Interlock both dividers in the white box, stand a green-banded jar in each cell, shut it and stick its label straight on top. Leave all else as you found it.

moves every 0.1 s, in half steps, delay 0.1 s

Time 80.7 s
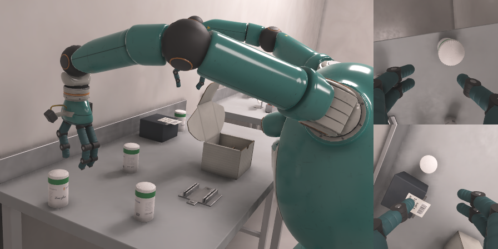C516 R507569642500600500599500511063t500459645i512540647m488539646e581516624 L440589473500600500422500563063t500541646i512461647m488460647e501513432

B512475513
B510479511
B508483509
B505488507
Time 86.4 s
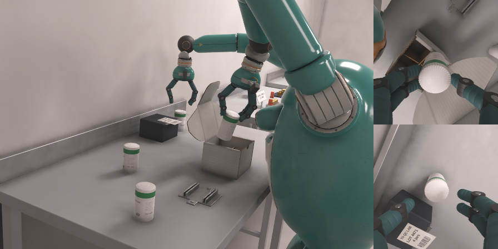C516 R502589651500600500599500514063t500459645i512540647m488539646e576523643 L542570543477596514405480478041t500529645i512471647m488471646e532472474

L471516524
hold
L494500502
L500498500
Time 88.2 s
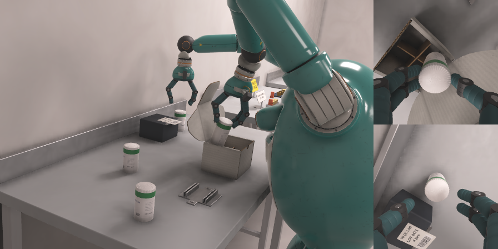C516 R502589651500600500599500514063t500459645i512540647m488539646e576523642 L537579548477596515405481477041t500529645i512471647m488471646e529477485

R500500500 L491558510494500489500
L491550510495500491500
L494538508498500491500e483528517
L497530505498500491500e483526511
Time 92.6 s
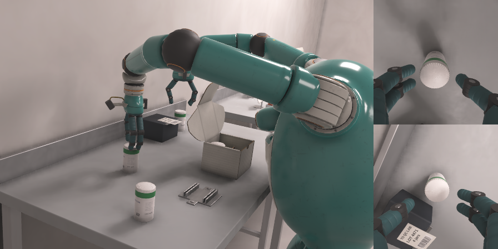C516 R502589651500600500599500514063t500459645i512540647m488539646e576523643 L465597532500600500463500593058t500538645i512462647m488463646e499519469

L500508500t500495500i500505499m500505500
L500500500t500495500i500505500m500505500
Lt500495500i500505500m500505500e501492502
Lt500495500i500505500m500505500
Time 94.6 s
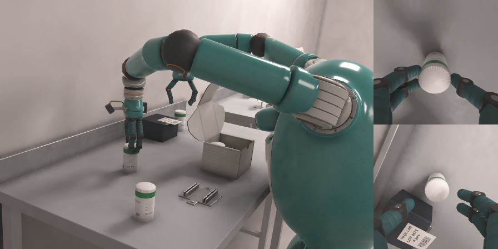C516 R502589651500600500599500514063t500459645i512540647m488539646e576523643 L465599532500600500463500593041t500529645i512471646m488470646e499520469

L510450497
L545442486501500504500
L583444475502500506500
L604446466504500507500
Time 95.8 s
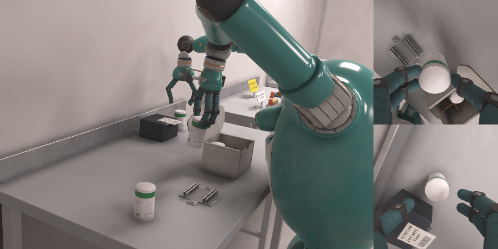C516 R502589651500600500599500514063t500459645i512540647m488539646e576523643 L519569522485599506464488592041t500529645i512471646m488470646e516488449

L586500600504500507500
L583500603504500507500e545468632
L582502601504500507500
L571504595505500506500
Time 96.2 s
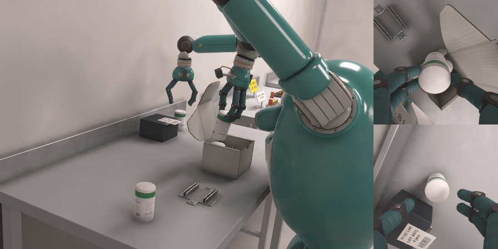C516 R502589651500600500599500514063t500459645i512540647m488539646e576523643 L538569543479597508464485592041t500529645i512471646m488470646e522481476

L550508586504500505500
L509512560504500505500
L475516536
L473512515
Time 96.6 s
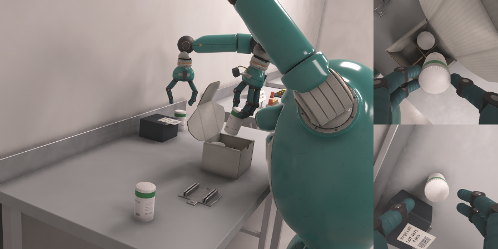C516 R502589651500600500599500514063t500459645i512540647m488539646e576523642 L549570561474596510465481592041t500529645i512471646m488470646e531481496

hold
hold
hold
hold
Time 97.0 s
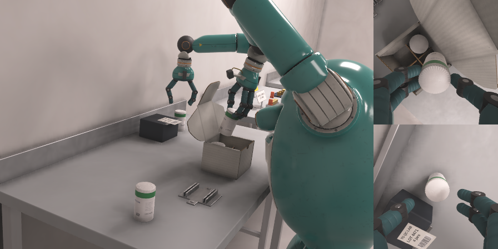C516 R502589651500600500599500514063t500459645i512540647m488539646e576523642 L545572563474596511465480592041t500529645i512471646m488470646e529483497

hold
R500526503 L500518503500500497500
R501548504t500503500i500497500m500498500 L501538504498498494500
R501554504t500504500m500497500 L498554504498498494500
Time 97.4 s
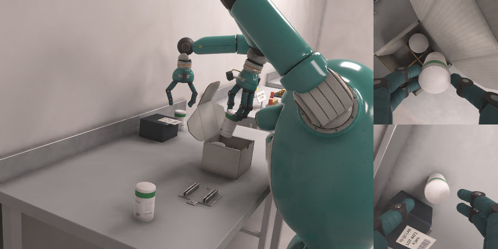C516 R502593652500600500599500514063t500459645i512540647m488539646e576524643 L545575563476596511465481592041t500529645i512471646m488470646e529483497

R498542501t500503500i500497500m500497500 L495558504499500496500
R500526500t500505500i500495500m500495500 L488560502496500493500
Rt500505500i500495500m500495500 L486558502495500491500
Rt500505500i500495500m500495500 L486548502495500491500e481534511
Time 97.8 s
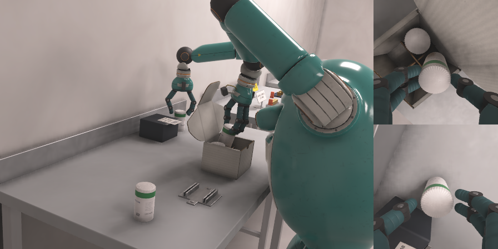C516 R502600652500600500599500514054t500464645i512535647m488535646e575528643 L543587564481598508463485592041t500529645i512471646m488470646e525491502

Rt500505500i500495500m500495500 L488538502495500491500e485526507
Rt500505500i500495500m500495500 L493530501495500491500
Rt500505500i500495500m500495500 L494526499496500493500t500492498i500507499m500507499
Rt500501500i500499500m500499500 L497516497t500497500i500502500m500502500
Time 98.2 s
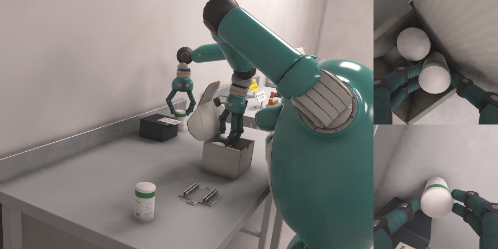C516 R502600652500600500599500514044t500469646i512530647m488530647e575528643 L541596564487599504462491592041t500529645i512471646m488470646e521498504

Rt500504499i500497499m500497499 Lt500501500i500499500m500499500
Rt500509498i500494499m500494499 Lt500502500i500498500m500498500
Rt500512497i500492498m500492498 Lt500502500i500497500m500497500
Ri500492498 Lm500498500
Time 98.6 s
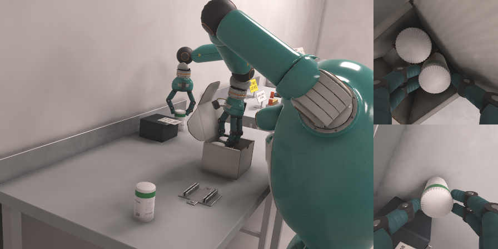C516 R502600652500600500599500514042t500470646i512530647m488530647e575528643 L541597563488599504462492592045t500531646i512469647m488468647e520500504

Rt500511497i500490498m500491498 Li500499500m500500499
Lm500501500
R502496499i500491498 L500496497
R503476497 L505480496
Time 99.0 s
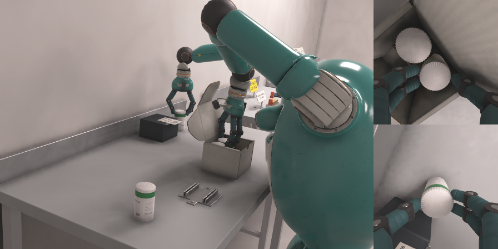C516 R502600652500600500599500514041t500471645i512529646m488529646e575528643 L541597563488599504462492592047t500532646i512468647m488468646e520499504

R508452494500496500500 L509462490t500504500i500497500m500497500
R532442473498482501500 L510454465500498500500t500509500i500492500m500492500
R561442452497470500500 L506456438500494497500
R581442438497462500500 L478470411499490496500
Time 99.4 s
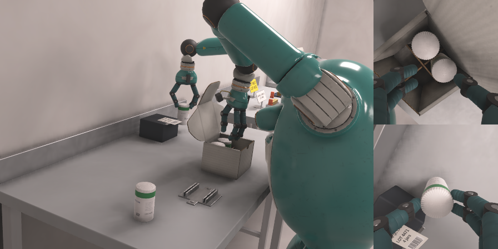C516 R507591648500600500597500523041t500471645i512529646m488529646e579524645 L543589558488599504461492592057t500538646i512463647m488464646e521495500

R589446432497456500500 L447484393499486496500
R592448429497454500500 L431494383499484496500e469488375
R592446429497454500500e577470509 L428496383499484496500
R593446428496454498500 L428498385497484497500
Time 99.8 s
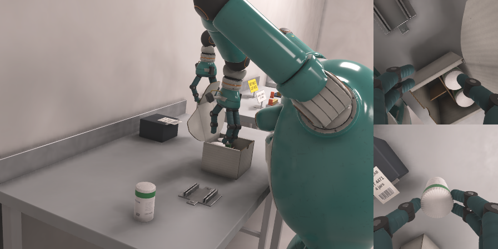C516 R526579633499600498585501553041t500471645i512529646m488529646e598517649 L532586534492600503451493587063t500541646i512460647m488461646e514490476

R592444429496454498500 L425500388497484497500
R592448429496454498500 L424508386498484494500
R586448426497454500500 L424506389499484496500
R572458412497450500500 L424506389499484498500e527530379
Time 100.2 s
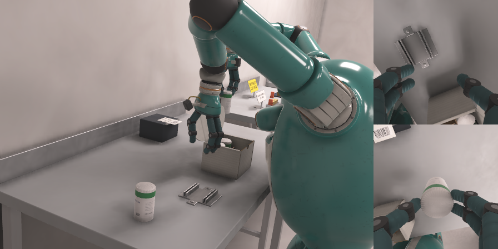C516 R546567618500600497562503578041t500471645i512529646m488529646e613512650 L515586509495600502441496581063t500541646i512460647m488461646e512494445

R552470394496448498500 L424506389497484497500e536528390
R519490382496448498500 L422506391497484497500e539534400
R489506377496452498500e401470481 L422504391497484497500e542534413
R475516373496454498500e376472470 L425508394499486496500e537530432
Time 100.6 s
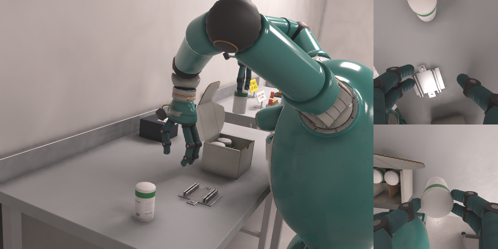C516 R555562594501600495528504596041t500471645i512529646m488529646e612509649 L499588485497600501432498573063t500541646i512460647m488461646e519501420

R475514373497454500500e370476457 L431504404500486497500
R477518376497454500500e370482444 L447504424499488498500
R476518377496456501500e376486432 L462502445497492500500
R477516384496458501500e387494427 L481502471
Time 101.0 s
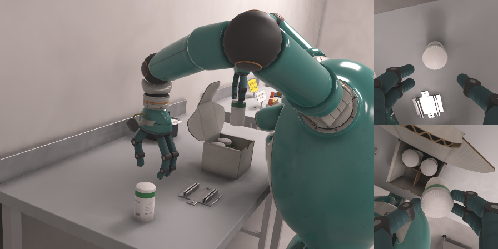C516 R550566567503600495494505600041t500471645i512529646m488529646e583503639 L486589465500600500425500566063t500541646i512460647m488461646e527507408

R478514396496462501500e403500424 L492498491
R486520426497474500500e434504443 L498498501
R492526460498484501500
R497518484
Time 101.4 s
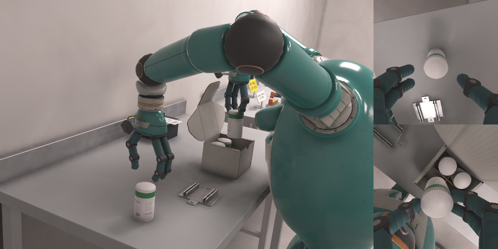C516 R546570547505600494470507595041t500471645i512529646m488529646e562503623 L484589463500600500424500565063t500541646i512460647m488461646e527508407

hold
hold
L500500500
R500500500
hold
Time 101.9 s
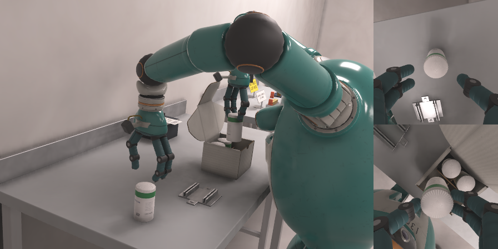C516 R546572546504600494468507595041t500471645i512529646m488529646e560504622 L484589463500600499424500565063t500541646i512460647m488461646e527508407

R503510497 L500512500
R511526494 L497534500
R511544494 L496548498t500498500i500501500m500501500
R505558496 L496548498t500494499i500504499m500504500
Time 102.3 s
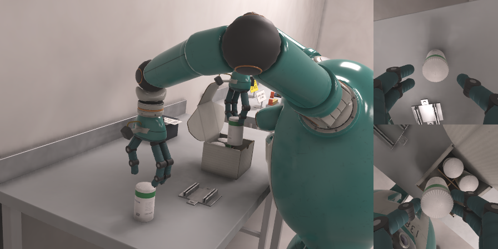C516 R547576545504600494468507595041t500471645i512529646m488529646e559505621 L484594463500600499424501565063t500541646i512460647m488461646e526508408

R500564500 L497534500t500495500i500505500m500505500
R501566502e482530497 Lt500495500i500505500m500505500
R501560502 L500502500t500495500i500505500m500505500
R501548502 Lt500495500i500505500m500505500
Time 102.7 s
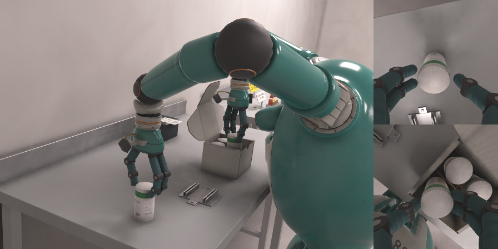C516 R547590545505600494469507595041t500471645i512529646m488529646e555512620 L483599463500600499424501565052t500535645i512465647m488465646e524510409

R500536503 Lt500495500i500505500m500505500
R500532503 Lt500495500i500505500m500505500
R498522501t500506499i500495499m500495499 Lt500495500i500505500m500500501
R498510501t500501500i500500501m500499500 Lt500499500i500501500m500501500
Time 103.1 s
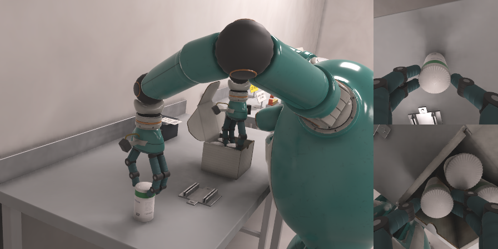C516 R547598546504600494469507595041t500471645i512529646m488529646e552517620 L483599463500600499424500565043t500530646i512470647m488469647e524510409

Rt500498500i500502500m500502500 Lt500495499i500503499m500505499
Rt500497500i500503500m500503500 Lt500491498i500507499m500509498
Lt500489497i500509498m500509498
hold
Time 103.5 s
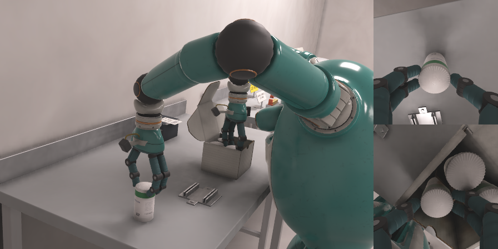C516 R547599546504600494469507595047t500468646i512532647m488532647e552518620 L483599463500600499424500565041t500529646i512471647m488470647e524510409

Lt500488497i500509498m500510498
R500500503
R500488503 L501486502
R501468502m500499500 L504460505500502500500
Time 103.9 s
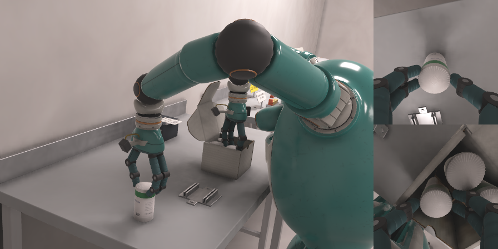C516 R547598546504600494469507595048t500467646i512533647m488533647e552518620 L483599463500600499424501565041t500529645i512471646m488470647e524510409

R505444506498500501500 L519446526502518499500
R511422517494498505500t500499500e549454534 L548450561502542499500e497476515
R519404536486496509500e584452560 L570458587502558499500e486468533
R528394555479496512500m500501500e623462585 L579462601502566499500e474466547
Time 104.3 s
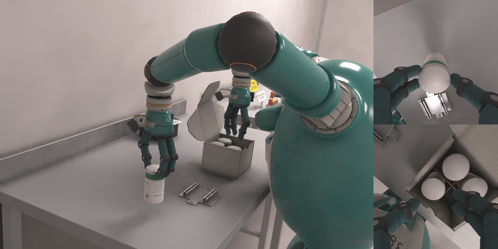C516 R549584548501600490467509594048t500467646i512533647m488532647e558511624 L490589472500600500440500580041t500529645i512471646m488470647e525507409

R517402577476496515500 L581466604502570499500e470466561
R494420596476496518500 L580462605503570497500e469464570
R471442610476496518500 L578462604503570497500e471460581
R451464616476496515500 L580466603503570497500
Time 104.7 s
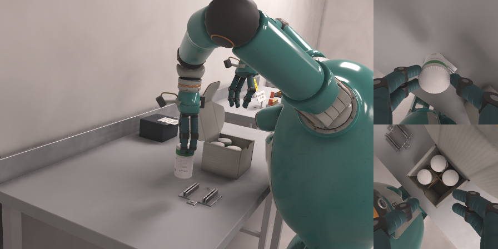C516 R550565566490596472463522590049t500467646i512533647m488533647e590508644 L508581495501600501488500599041t500529645i512471646m488470647e519499422

R431476614477496516500 L580464603503570497500
R418482605477496516500 L578466604503568497500
R402486589477496516500 L578464604503568497500e491472611
R390490574478496518500 L578466604503570497500e496476615
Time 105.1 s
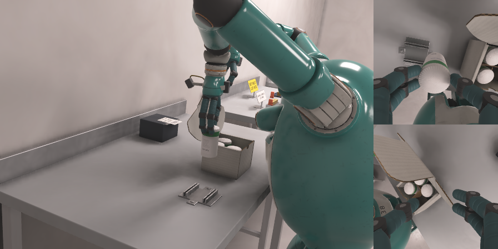C516 R534559589480587455457534584049t500467646i512533647m488533647e611515651 L525573518503600501540498592041t500529645i512471646m488470647e514492444

R386494561480496517500e446520501 L580472605503570497500e503486620
R389496551480496517500e437520496 L580482605503570497500e504500624
R404488544483498517500 L578488607504568499500e517502624
R429504533486498509500 L573508600502564496500e512524620
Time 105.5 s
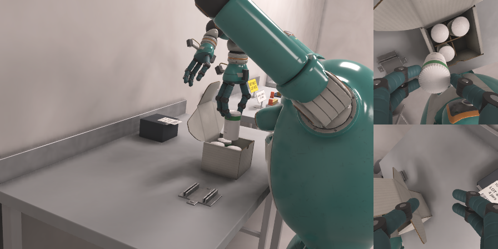C516 R509557602471575441450541576049t500467646i512533647m488533647e601519651 L543567541503600500582497558041t500529645i512471646m488470647e515488471

R456498519492498506500 L559512584503552497500e515524597
R481498505498500504500 L538522555503534497500
L519520526503518500500
L508510509
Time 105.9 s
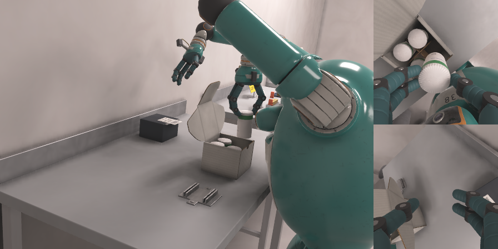C516 R501557606469571437448543574049t500467646i512533647m488533647e593523650 L554571557505600499596496527041t500529645i512471646m488470647e518493493

R500500500 L501502502502502499500
hold
L497500500
hold
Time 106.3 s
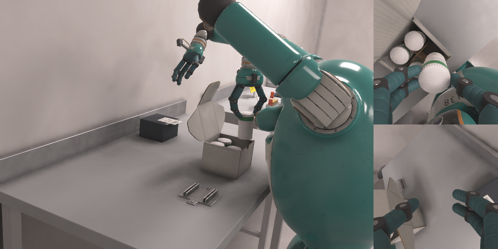C516 R501557605469571437448543574049t500467646i512533647m488533647e593523650 L555572557505600500597495525041t500529645i512471646m488470647e518494494

hold
hold
R502498499
hold
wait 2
